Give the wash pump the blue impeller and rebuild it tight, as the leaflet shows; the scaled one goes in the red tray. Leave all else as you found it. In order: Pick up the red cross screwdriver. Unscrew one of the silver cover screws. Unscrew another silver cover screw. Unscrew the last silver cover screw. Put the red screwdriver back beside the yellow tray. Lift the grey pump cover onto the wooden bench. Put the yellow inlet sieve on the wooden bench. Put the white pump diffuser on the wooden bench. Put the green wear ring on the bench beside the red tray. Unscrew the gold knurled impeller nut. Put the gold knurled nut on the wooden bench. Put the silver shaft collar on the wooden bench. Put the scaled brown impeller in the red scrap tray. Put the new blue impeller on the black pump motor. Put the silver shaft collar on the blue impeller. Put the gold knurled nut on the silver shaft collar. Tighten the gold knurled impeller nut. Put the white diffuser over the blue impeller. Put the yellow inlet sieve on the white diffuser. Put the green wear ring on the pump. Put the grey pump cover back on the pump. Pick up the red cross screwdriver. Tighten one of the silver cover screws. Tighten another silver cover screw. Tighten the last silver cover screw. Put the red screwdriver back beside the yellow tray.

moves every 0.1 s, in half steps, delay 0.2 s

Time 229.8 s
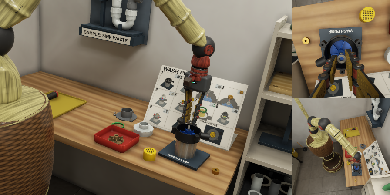C521 R554622535500600500415500553020e474490507

R498508499
R497508498
R496508499
R496506499
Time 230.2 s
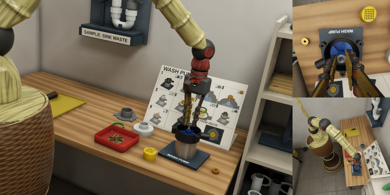C521 R554624535500600500415500553020e475492507

R497506501
R498506499
R498508499
R498506499
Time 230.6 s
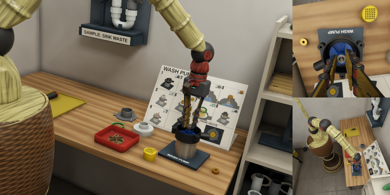C521 R554627535500600500415500553020e476493508

R497506498
R497504498
hold
hold
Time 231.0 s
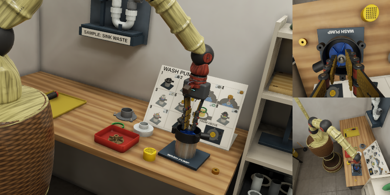C521 R554629535500600500415500553020e476494508

R497500498500500500512
hold
hold
hold
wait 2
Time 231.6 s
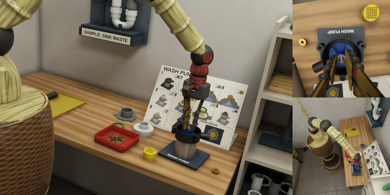C521 R554629535500600500415500553020e476494508

hold
hold
hold
hold
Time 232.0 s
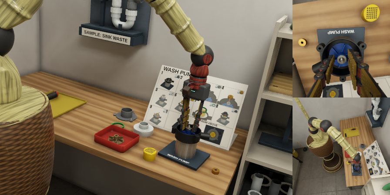C521 R554630535500600500415500553032e476495508

R498478499500500500510
R498460499
R498446499
R502448494
R519458479
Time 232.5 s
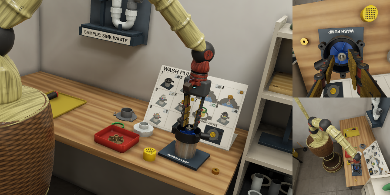C521 R554625535500600500415500553032e475493507

R541472462
R564486442
R579498431
R579526428
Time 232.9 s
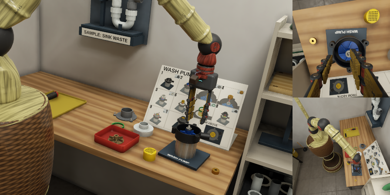C521 R560617530500600500415500553042e475490505

R569554436
R547586453
R530602470
R518604481
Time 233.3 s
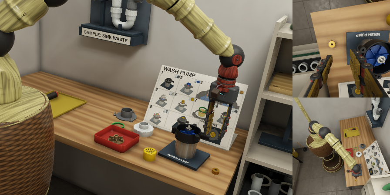C521 R576625516499600500416499554042e486502498

R516588484
R511564488
R506540492
R501516496
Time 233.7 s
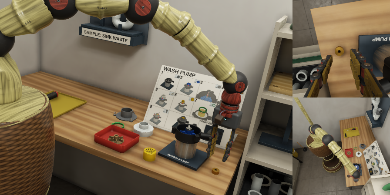C521 R581646512499600500416499553042e493519496

R498502499
hold
hold
R496516499
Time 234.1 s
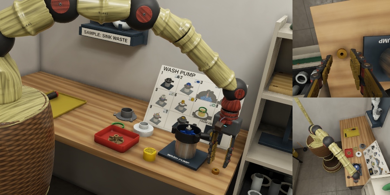C521 R582650511500600500415500553042e495523496

R496532499
R494540498
R496530499
R494518498
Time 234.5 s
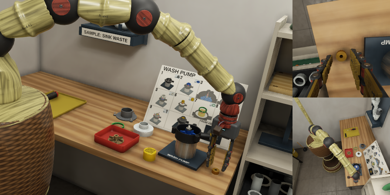C521 R582655511499600500415500553042e495526496

hold
hold
hold
R498496499501500498481
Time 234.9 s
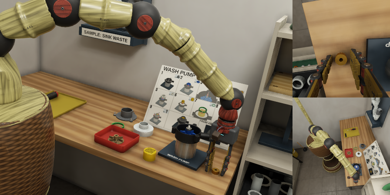C521 R581659511500600500415500553042e496530496

hold
hold
hold
hold
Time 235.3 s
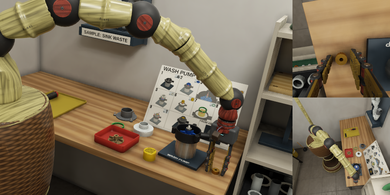C521 R582659511500600500415500553042e496529496

hold
hold
hold
hold
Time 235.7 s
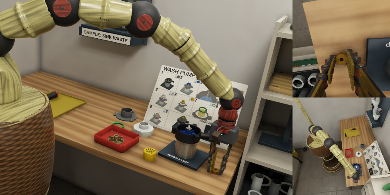C521 R582659511500600500415500553026e496529496

R497494501500500500496
R497492501
R498478499
R496460499500498500500
R494442501500492500500
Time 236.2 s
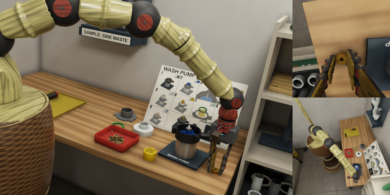C521 R581658511500600500415500553026e496529496

R488432506500482500500
R482412512500468500500
R475396519499452502500
R469388524499438502500
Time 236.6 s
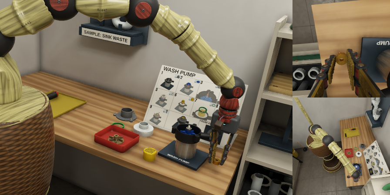C521 R580647512501600500411500546026e494521496

R463396528499426502500
R458422532501416503500
R456450535501408503500
R455476537502404501500
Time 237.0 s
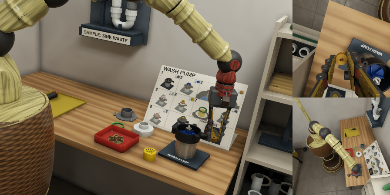C521 R574626518501600500400501500026e486504498

R455486537500402500500
R453494536500402500500
R453494536502404501500
R453494536502404501500
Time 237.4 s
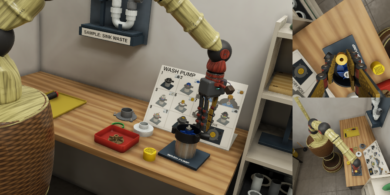C521 R565621526500600500423500436026e480495502

R454496534502406501500
R462496530500422500500
R472494522500444500500
R483496510502470501500
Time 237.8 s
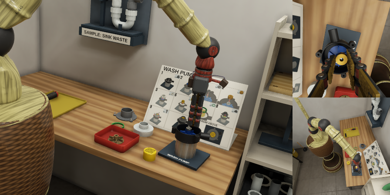C521 R557621533500600500480500402026e476491506

R492498502502488501500
hold
hold
hold
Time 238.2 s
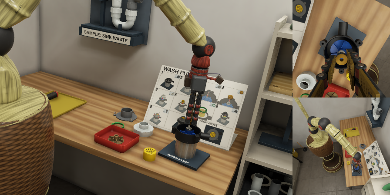C521 R554621536499600500500500400026e474490507

R497498501
R497502501
R498506499
R500506500
R498506499
